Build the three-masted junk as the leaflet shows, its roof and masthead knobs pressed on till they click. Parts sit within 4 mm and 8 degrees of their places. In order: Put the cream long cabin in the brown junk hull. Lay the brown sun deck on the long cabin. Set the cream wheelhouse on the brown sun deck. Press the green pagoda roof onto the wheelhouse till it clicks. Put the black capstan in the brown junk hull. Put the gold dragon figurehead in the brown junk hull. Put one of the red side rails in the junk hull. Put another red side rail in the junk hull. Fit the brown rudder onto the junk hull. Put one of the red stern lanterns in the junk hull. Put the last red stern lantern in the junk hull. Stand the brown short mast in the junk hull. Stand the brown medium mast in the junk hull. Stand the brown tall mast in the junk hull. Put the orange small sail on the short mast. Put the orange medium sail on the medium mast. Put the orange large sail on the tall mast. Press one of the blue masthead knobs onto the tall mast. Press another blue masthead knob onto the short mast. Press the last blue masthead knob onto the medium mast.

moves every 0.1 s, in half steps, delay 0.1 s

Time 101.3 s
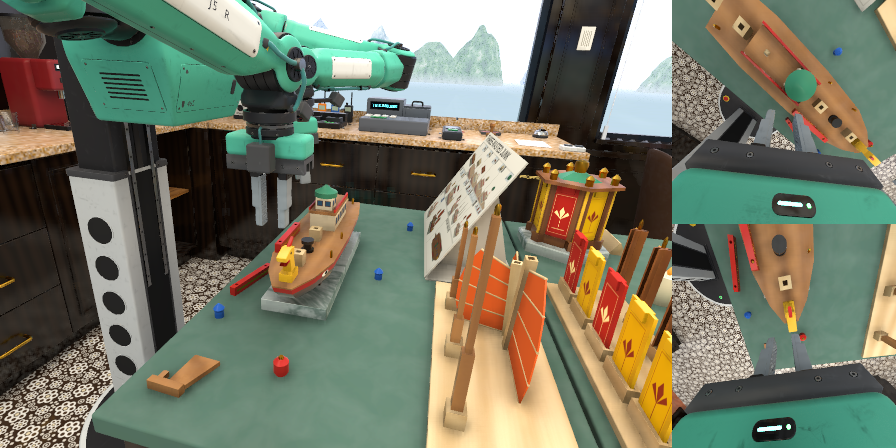C522 R477556379500600501597500478023e429470305 L483557444510599505539501408027e535498513

R497512392 L436566436503448492500
R496520408 L440574441503450495500
R498532435 L449580449503454495500
R499538460 L457582459503460495500
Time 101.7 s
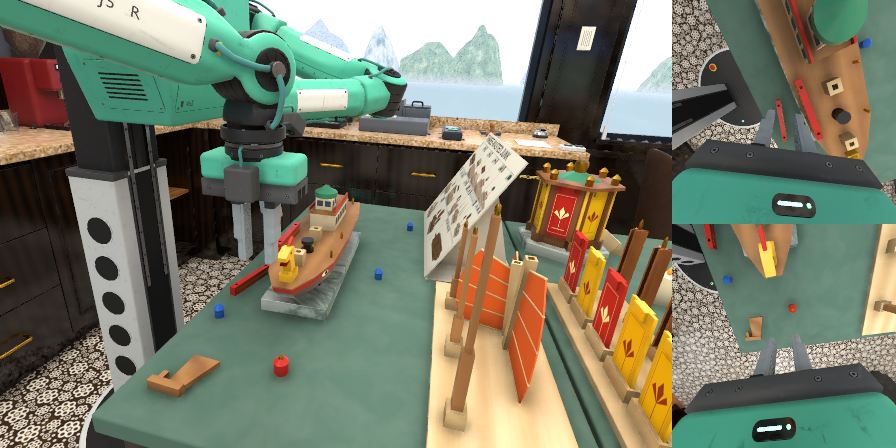C522 R476558356500600501597500478023e406474302 L469571429512598513571501430027e525513490

R502536482 L470578472502468497500
R500528496 L481568486501476498500
R501522503 L492550495500486500500
R498516503 L497536501500492500500
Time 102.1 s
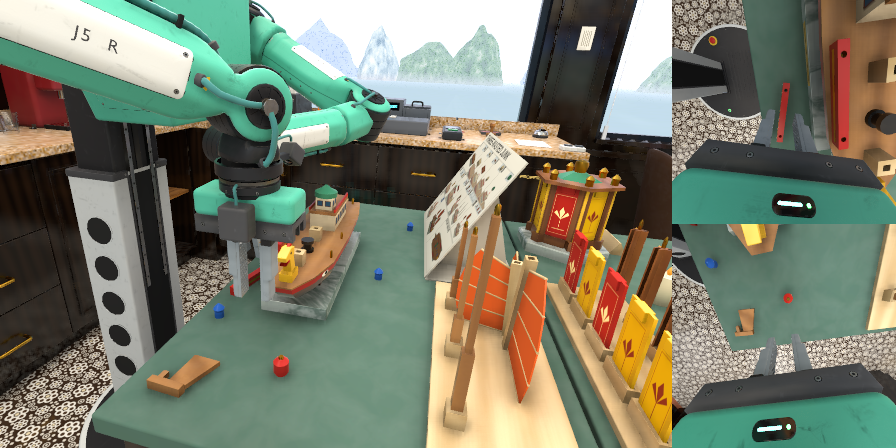C522 R476566350500600501597500478023e404476302 L462588422511598518586500449027e516525482

R498508503 L499524502
L498516503
L499506502
hold
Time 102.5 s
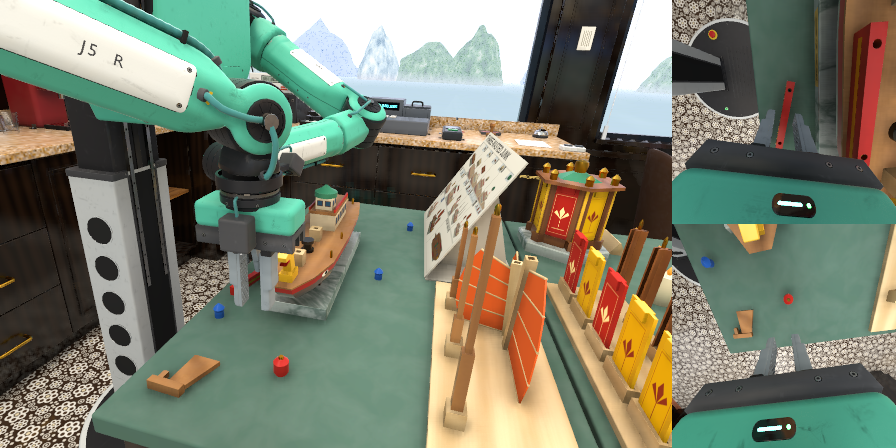C522 R476569350500600500597500478023e405477302 L462594422510598519588500452027e514528482

L499498502
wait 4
R500496504
hold
hold
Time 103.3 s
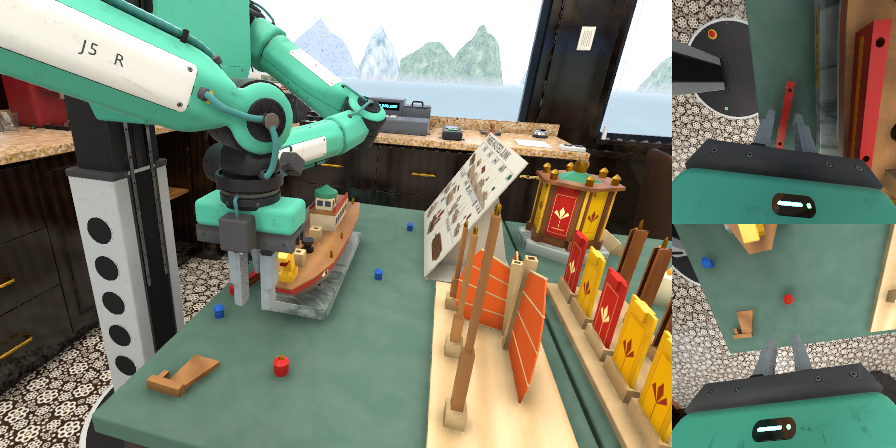C522 R476569350500600500597500478023e405477302 L462595422510598519588500452027e514528482

hold
L500506500
L499516497499500497500
L499524497
L498528499
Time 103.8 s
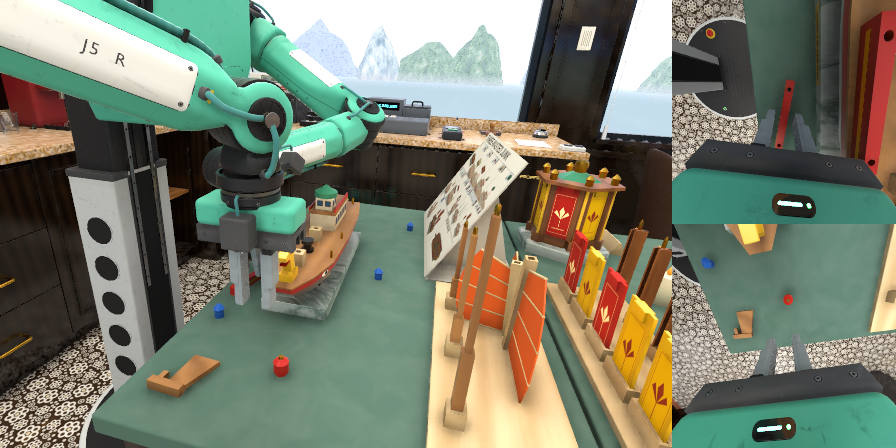C522 R476568350500600500597500478023e405477302 L462597421511598519588499452027e514528482

L499524502
L499514502
hold
L498500503
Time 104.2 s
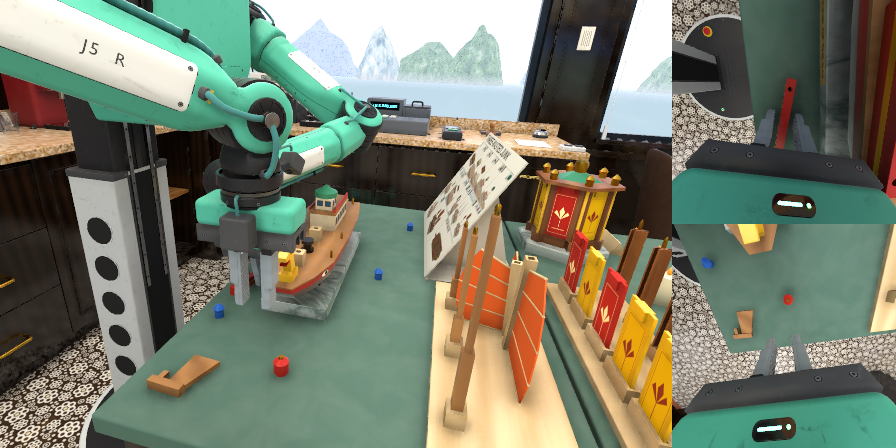C522 R476568350500600500597500478023e405477302 L462601421511598519588499452027e513530482

L498500503500500500473
hold
L499500502
hold
hold
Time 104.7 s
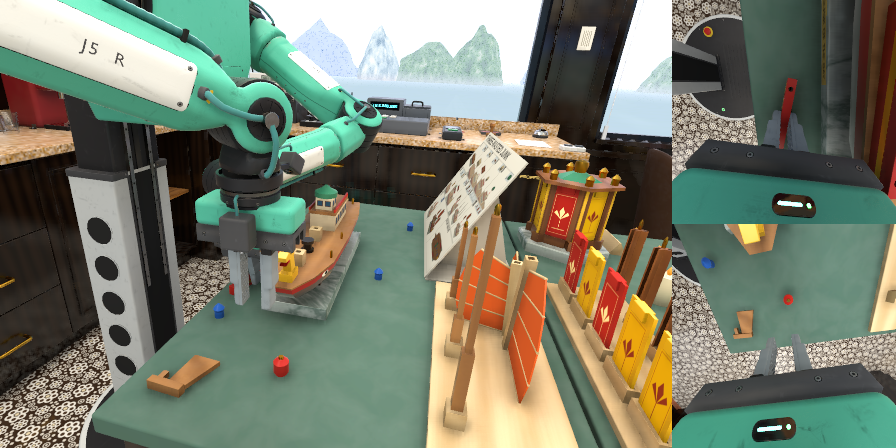C522 R476568350500600500597500478023e405477302 L462602421511598519588499452011e513530482

hold
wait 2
L499490502
L499476502
L499454502
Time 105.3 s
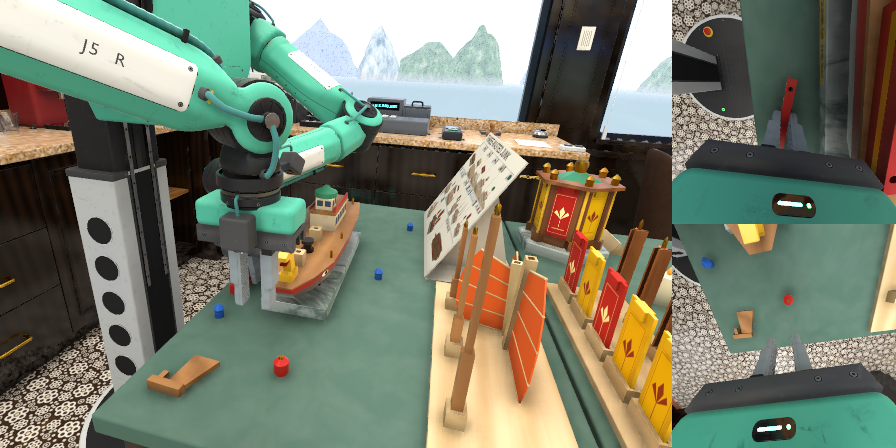C522 R476569350500600500597500478023e405477302 L462600421511598519588499452011e513530482

R498498503 L498434503
L498418503e515474495
L499412502500498500500e516468493
L510420499500496500500e525442487
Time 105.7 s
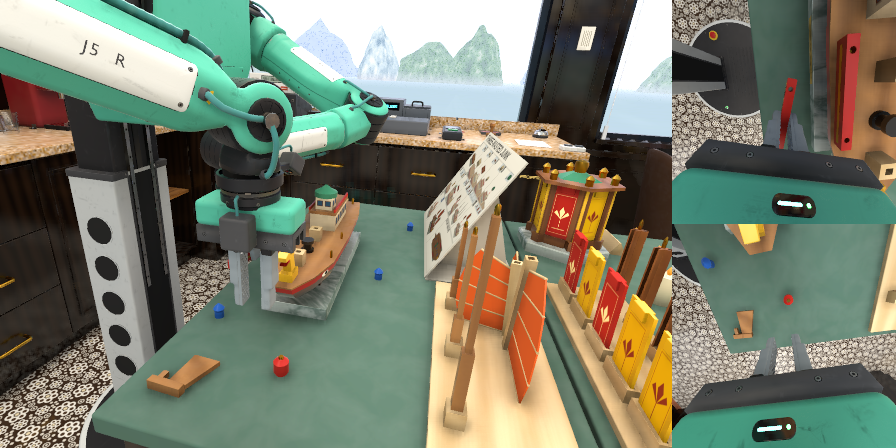C522 R476569350500600500597500478023e405477302 L462586421511598518588499453011e516525481

L526432500500494500500e530434493
L554442501500488500500e534442514
L581450499500484500500e541428528
L601458497500482500500e541430537
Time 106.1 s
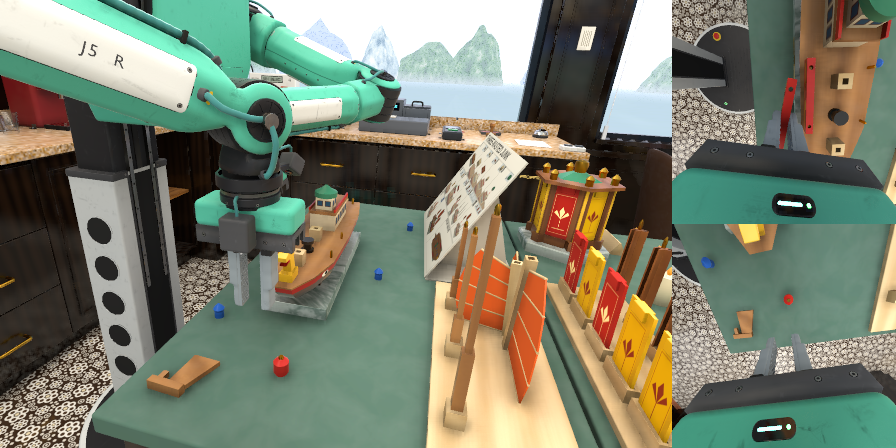C522 R476569350500600500597500478023e405477302 L470572421510598519591499459011e522513481

L606468496500482500500
L604482496500482500500
L594492497498484499500
L575506500498488499500
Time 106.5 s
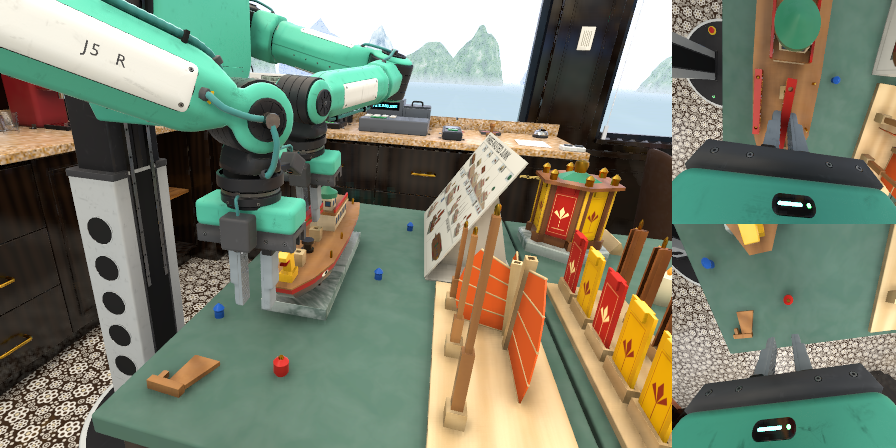C522 R476569350500600500597500478023e405477302 L493566419507598520596499471011e529502490

L557516500500492500500
L531522500
L512522500499498497500
L502520501
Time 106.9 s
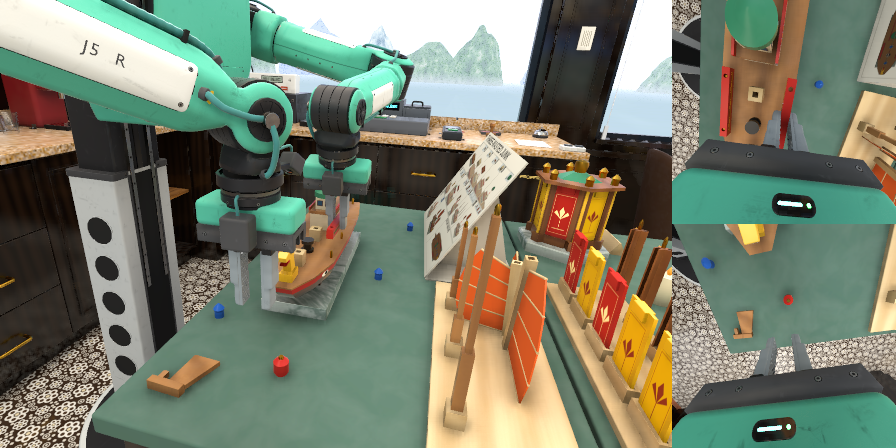C522 R476569350500600500597500478023e405477302 L503570419506598521597500476011e530502494

L498516503
hold
hold
L499498502
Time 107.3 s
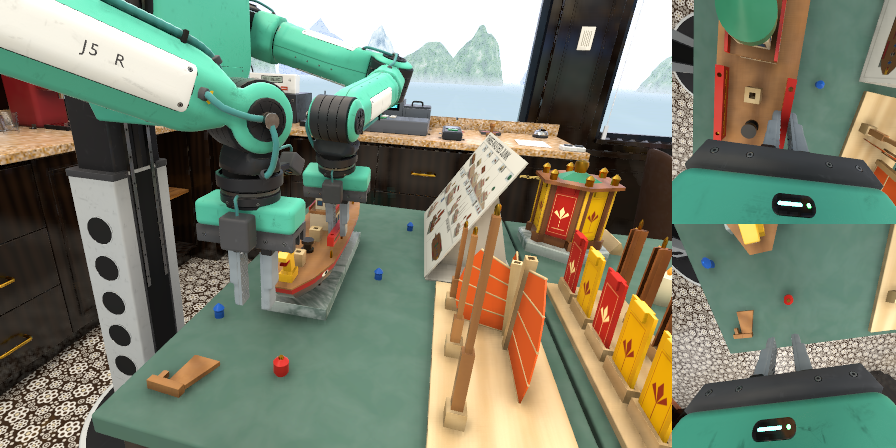C522 R476569350500600500597500478023e405477302 L503573419507598521597498477011e530504494

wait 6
L498502503499500502500
L497508505501498503500
L497512505501498503500
L498512503
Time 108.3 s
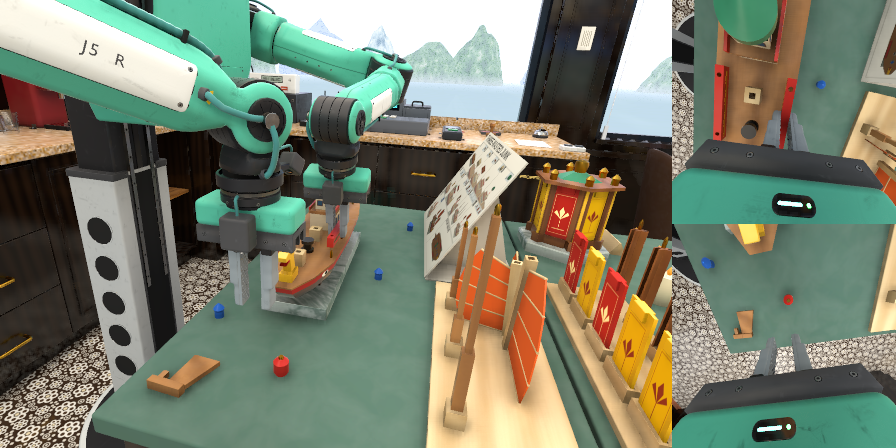C522 R476569350500600500597500478023e405477302 L503574419505598521597500477011e530504494

L499512502
L499514502
L498514503
L498514503
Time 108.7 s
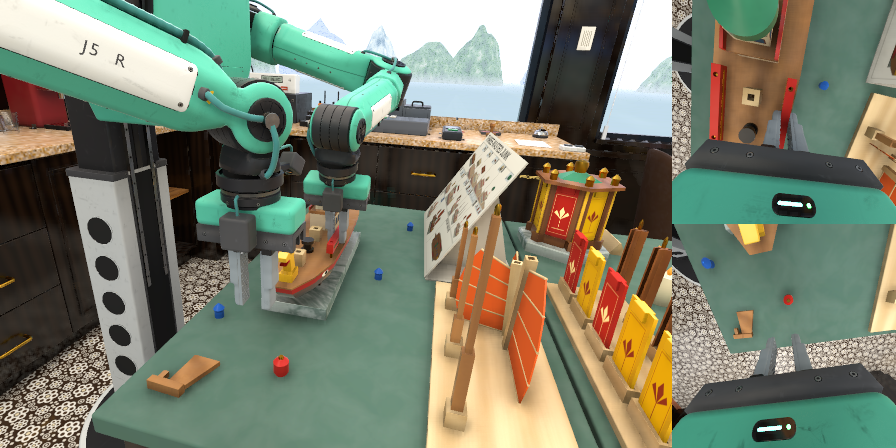C522 R476569350500600500597500478023e405477302 L503577419505598521597500477011e529506494

L498512503
L498510503
hold
hold
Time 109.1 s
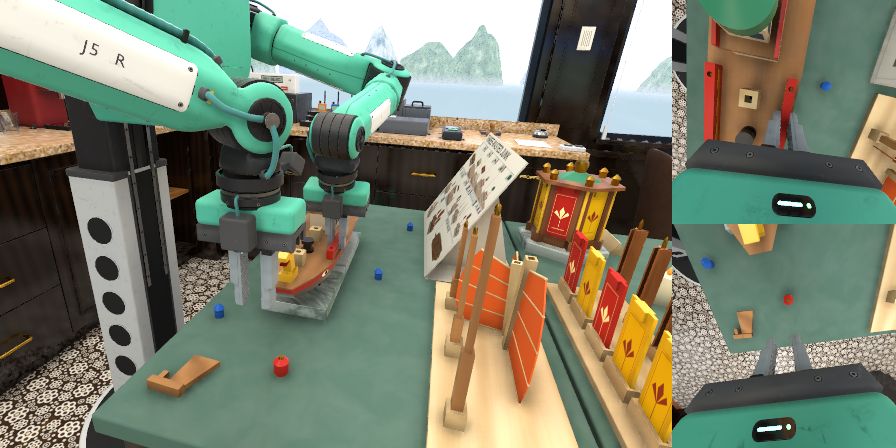C522 R476569350500600500597500478023e405477302 L503580419505598521597500477011e529507494

hold
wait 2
L499502502499500502512
hold
hold
